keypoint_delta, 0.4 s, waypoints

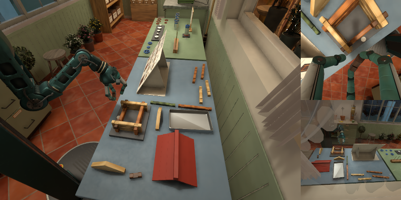R -192 531 575, 15 99 -3, -98 14 -17, 46, tips 0 -23 149, 31 18 152, -30 18 152. Base. Camera 666, -2 71 70, 100 3 0

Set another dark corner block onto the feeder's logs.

R500500499485502497515498502t500500500i484491495m516491495 B494500470
